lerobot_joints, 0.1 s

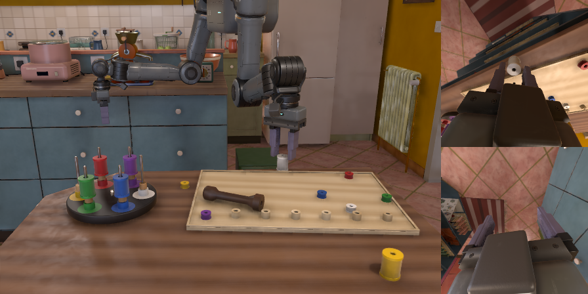R joints 11 0 2 89 0 -100 -2, 497 -260 838, 0 0 -100, 0 -100 0, 94. L joints -1 -12 86 125 0 -113 132, 60 548 908, 0 0 -100, -62 79 0, 38. Torso joints 498. Base. Camera 484 1438 1247, -26 -91 -31, -96 28 -1
{"right_j1.pos": 11.1, "right_j2.pos": 0.3, "right_j3.pos": 1.9, "right_j4.pos": 88.8, "right_j5.pos": -0.2, "right_j6.pos": -99.9, "right_j7.pos": -1.7, "right_grip.pos": 100, "left_j1.pos": -1.0, "left_j2.pos": -12.3, "left_j3.pos": 85.8, "left_j4.pos": 125.5, "left_j5.pos": 0.0, "left_j6.pos": -113.2, "left_j7.pos": 132.1, "left_grip.pos": 40, "t1.pos": 498.5, "forward.pos": 0.0, "left.pos": 0.0, "turn_left.pos": 0.0}

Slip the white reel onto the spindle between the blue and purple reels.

{"right_j1.pos": 11.1, "right_j2.pos": 0.3, "right_j3.pos": 1.8, "right_j4.pos": 88.9, "right_j5.pos": -0.2, "right_j6.pos": -100.0, "right_j7.pos": -1.7, "right_grip.pos": 100, "left_j1.pos": -1.3, "left_j2.pos": -13.6, "left_j3.pos": 85.6, "left_j4.pos": 122.6, "left_j5.pos": 0.4, "left_j6.pos": -109.0, "left_j7.pos": 132.0, "left_grip.pos": 40, "t1.pos": 498.5, "forward.pos": 0.0, "left.pos": 0.0, "turn_left.pos": 0.0}
